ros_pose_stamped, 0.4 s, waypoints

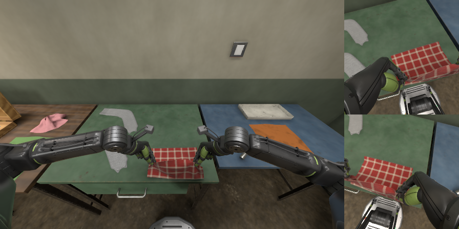R 348 -108 921, -36 43 -83, 90 -8 -44, 0, tips 16 38 125, 23 49 125, 7 48 126, -10 43 56, -22 41 51. L 353 88 920, -35 -43 -83, -90 -10 43, 0, tips 11 -41 122, 23 -46 124, 6 -56 123, -10 -43 56, -22 -42 50. Base. Head 0 41. Camera 106 0 1412, 75 0 -66, 0 -100 0
right_pose: {position: {x: 0.3484, y: -0.1084, z: 0.9208}, orientation: {x: -0.735, y: -0.610, z: 0.003, w: 0.295}}
right_gripper: {position: 0.0000}
right_thumb: {thumb_x: 0.0156, thumb_y: 0.0378, thumb_z: 0.1251}
right_index: {index_x: 0.0235, index_y: 0.0491, index_z: 0.1253}
right_middle: {middle_x: 0.0069, middle_y: 0.0483, middle_z: 0.1256}
right_ring: {ring_x: -0.0097, ring_y: 0.0427, ring_z: 0.0560}
right_little: {little_x: -0.0217, little_y: 0.0415, little_z: 0.0510}
left_pose: {position: {x: 0.3534, y: 0.0875, z: 0.9199}, orientation: {x: 0.741, y: -0.606, z: -0.002, w: 0.290}}
left_gripper: {position: 0.0000}
left_thumb: {thumb_x: 0.0115, thumb_y: -0.0411, thumb_z: 0.1224}
left_index: {index_x: 0.0235, index_y: -0.0461, index_z: 0.1243}
left_middle: {middle_x: 0.0062, middle_y: -0.0562, middle_z: 0.1225}
left_ring: {ring_x: -0.0101, ring_y: -0.0434, ring_z: 0.0559}
left_little: {little_x: -0.0220, little_y: -0.0418, little_z: 0.0505}
base: {forward: 0.0000, left: 0.0000, turn_left: 0.000}
head: {pan: 0.000, tilt: 0.715}

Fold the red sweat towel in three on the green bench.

right_pose: {position: {x: 0.3989, y: -0.1084, z: 0.8852}, orientation: {x: -0.802, y: -0.538, z: -0.011, w: 0.260}}
right_gripper: {position: 0.0003}
right_thumb: {thumb_x: 0.0169, thumb_y: 0.0557, thumb_z: 0.1189}
right_index: {index_x: 0.0208, index_y: 0.0401, index_z: 0.1220}
right_middle: {middle_x: 0.0056, middle_y: 0.0410, middle_z: 0.1219}
right_ring: {ring_x: -0.0098, ring_y: 0.0429, ring_z: 0.0558}
right_little: {little_x: -0.0211, little_y: 0.0407, little_z: 0.0517}
left_pose: {position: {x: 0.4047, y: 0.0885, z: 0.8844}, orientation: {x: 0.808, y: -0.532, z: 0.013, w: 0.254}}
left_thumb: {thumb_x: 0.0159, thumb_y: -0.0488, thumb_z: 0.1199}
left_index: {index_x: 0.0209, index_y: -0.0389, index_z: 0.1213}
left_middle: {middle_x: 0.0061, middle_y: -0.0554, middle_z: 0.1223}
left_ring: {ring_x: -0.0106, ring_y: -0.0431, ring_z: 0.0556}
left_little: {little_x: -0.0215, little_y: -0.0415, little_z: 0.0507}
